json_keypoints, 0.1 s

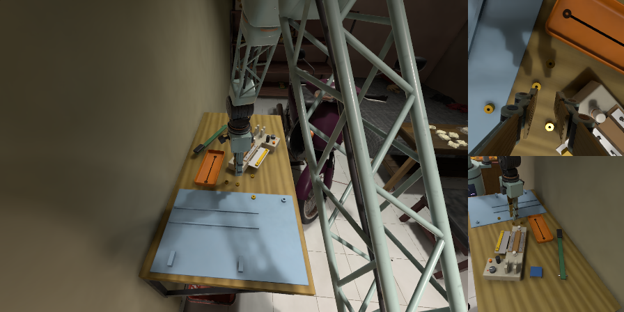R 688 251 100, 2 0 -100, 97 24 2, 30. Camera 62 217 760, 73 6 -68, 9 -100 0
{"arm": {"points": [685.9, 250.5, 219.7, 664.0, 244.9, 99.2, 712.6, 257.0, 100.2]}}

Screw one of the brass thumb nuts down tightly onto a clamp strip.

{"arm": {"points": [670.0, 250.4, 192.4, 646.7, 241.2, 72.4, 693.0, 260.3, 72.4]}}
